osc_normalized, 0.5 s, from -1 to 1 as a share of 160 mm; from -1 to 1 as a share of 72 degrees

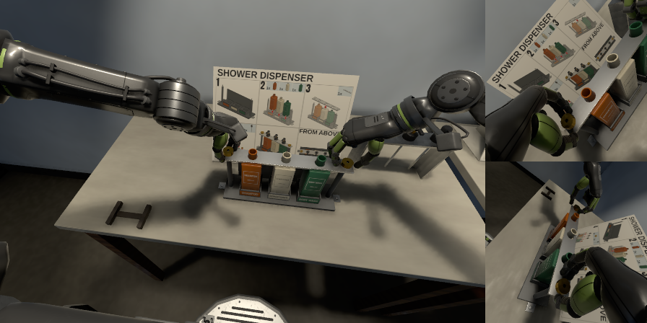R 458 -204 173, -1 -1 -100, 19 98 -2, 32, tips 15 23 124, 24 71 126, 6 71 125, -10 40 66, -21 39 60. L 457 93 171, 0 0 -100, -92 38 1, 32, tips 15 -23 124, 24 -70 125, 7 -71 125, -10 -40 66, -22 -39 60. Base. Head 7 50. Camera 98 9 569, 64 8 -77, 12 -99 0

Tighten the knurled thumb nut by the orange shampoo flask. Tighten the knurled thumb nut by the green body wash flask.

[0.004, 0.002, -0.005, 0.008, 0.009, 0.776, 0.32, 0.000, 0.000, 0.000, 0.000, 0.000, 0.000, 0.000, 0.000, 0.000, 0.000, 0.000, 0.000, 0.000, 0.000, 0.000, 0.005, -0.010, 0.003, 0.006, -0.005, 0.771, 0.33, 0.000, 0.000, 0.000, 0.000, 0.000, 0.000, 0.000, 0.000, 0.000, 0.000, 0.000, 0.000, 0.000, 0.000, 0.000, 0.000, 0.000, 0.000, 0.000, 0.000]
